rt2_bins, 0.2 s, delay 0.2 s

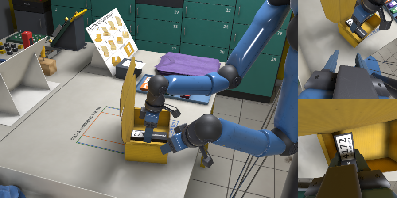R 523 91 83, 14 1 -99, 8 -100 0, 47. L 416 254 172, 46 -49 -74, -73 -69 0, 55. Base. Camera 352 1137 877, 14 -85 -51, -98 -18 2

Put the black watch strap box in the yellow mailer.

0 128 128 112 128 128 128 135 128 128 128 128 128 128 106 128 128 128
